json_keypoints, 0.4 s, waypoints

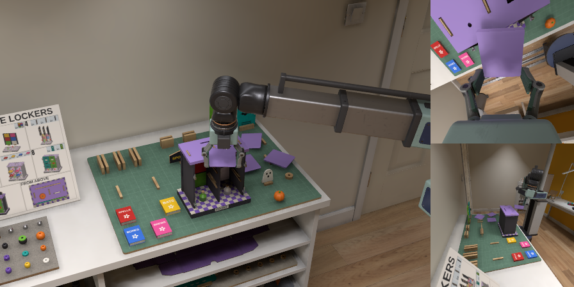R 445 649 229, 11 -5 -99, -39 -92 0, 73. Base. Camera -616 1138 1095, 75 -33 -57, -39 -92 1
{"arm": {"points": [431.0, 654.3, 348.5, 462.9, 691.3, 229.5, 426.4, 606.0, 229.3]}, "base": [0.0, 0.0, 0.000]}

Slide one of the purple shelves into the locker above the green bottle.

{"arm": {"points": [395.6, 662.5, 251.3, 414.9, 703.1, 132.4, 404.1, 619.9, 131.8]}}
